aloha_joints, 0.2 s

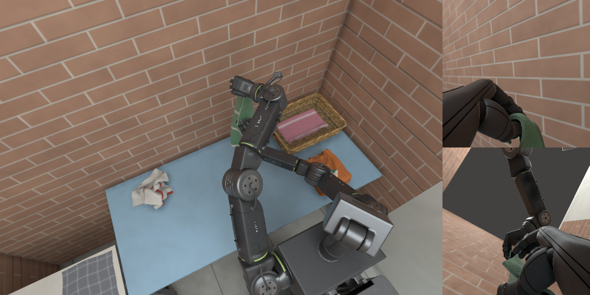R joints 55 8 -57 60 -133 -72 153, 633 -3 452, 73 27 63, -64 -5 77, 50, tips 12 8 105, 17 70 106, 3 71 105, -11 71 102, -23 73 92. L joints 131 -5 -108 51 62 -79 116, 680 -16 642, 75 -12 -65, -49 -75 -44, 0, tips 11 -29 105, 18 -39 104, 6 -42 107, -10 -38 102, -24 -40 92. Torso joints 779. Base. Camera 41 291 1328, 50 -16 -85, -42 -91 -7
[2.286, -0.089, -1.889, 0.893, 1.079, -1.378, 2.031, 0.00, 0.011, -0.029, 0.105, 0.018, -0.039, 0.104, 0.006, -0.042, 0.107, -0.010, -0.038, 0.102, -0.024, -0.040, 0.092, 0.961, 0.146, -1.001, 1.049, -2.328, -1.261, 2.665, 0.62, 0.012, 0.008, 0.105, 0.017, 0.070, 0.106, 0.003, 0.071, 0.105, -0.011, 0.071, 0.102, -0.023, 0.073, 0.092, 0.779, 0.000, 0.000, 0.000]

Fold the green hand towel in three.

[2.286, -0.089, -1.889, 0.893, 1.079, -1.378, 2.031, 0.00, 0.016, -0.057, 0.092, 0.016, -0.026, 0.098, 0.004, -0.031, 0.101, -0.011, -0.039, 0.102, -0.023, -0.041, 0.092, 0.976, 0.152, -0.994, 1.068, -2.315, -1.234, 2.658, 0.62, 0.013, 0.008, 0.105, 0.017, 0.070, 0.106, 0.003, 0.071, 0.105, -0.011, 0.071, 0.102, -0.023, 0.073, 0.092, 0.779, 0.000, 0.000, 0.000]
